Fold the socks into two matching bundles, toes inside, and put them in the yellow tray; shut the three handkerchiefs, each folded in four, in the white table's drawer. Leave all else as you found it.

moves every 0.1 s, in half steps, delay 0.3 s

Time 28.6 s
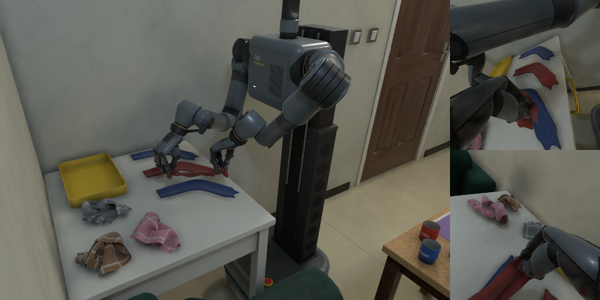C527 R450649501500600500422500437000t516536623i524549625m506550625r487548620e507632591 L499648508500600500591500458000t516458624i524446625m506446626r487452621e555550430

R499500502
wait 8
R493500512e487498518 L492500514
R485500528e475496536 L482502529
R474502545e482498545 L472504546
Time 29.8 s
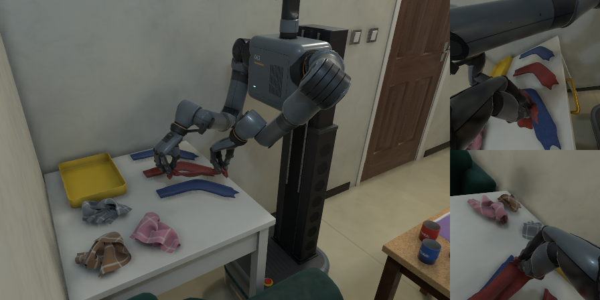C527 R449649502500600500422500437000t516536623i524549625m506550625r487548620e506632591 L499648508500600500591500458000t516458624i524446625m506446626r487452621e555550430

R470506557 L464504558
R468508560 L464508562
R470510561 L465510561e425518541
R469512558 L465512561
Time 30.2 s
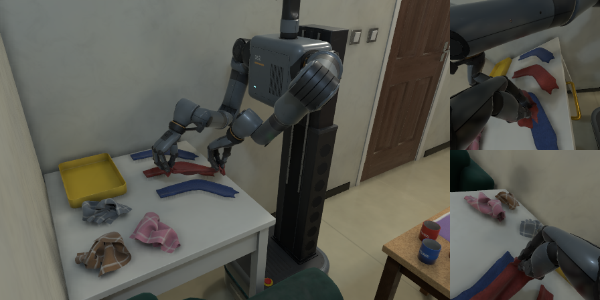C527 R446649507500600500422500437000t516536623i524549625m506550625r487548620e503632598 L496649513500600500591500458000t516458624i524446625m506446626r487453621e548552433

R468516560 L463514560
R468520560 L464518558
R469520558 L464520558
R471526555 L465526556e452530551
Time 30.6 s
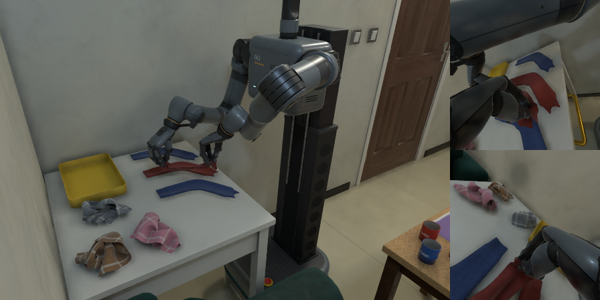C527 R439652522500600500422500437000t516536623i524549625m506550625r487548620e505631610 L487651528500600500591500458000t516458624i524446625m506446626r487453621e528558444

R473532552 L470532552e460534550
R478528540 L477528542e473528537
R485522528 L483520527
R494512513 L492512514
